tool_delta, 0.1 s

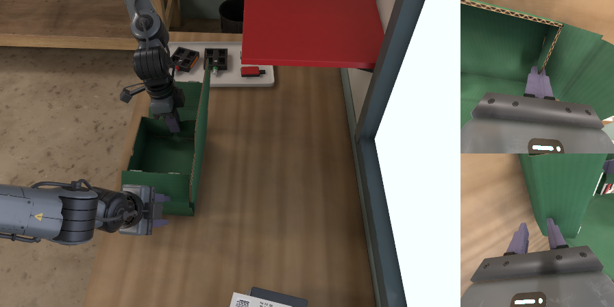R -148 847 539, 35 79 50, 6 -55 83, 39. L -142 886 821, 17 99 -2, 7 1 100, 3. Base. Camera 937, 0 77 64, 100 0 0

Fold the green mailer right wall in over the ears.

R501507505498497501516 L503505511500500501497 B500500500
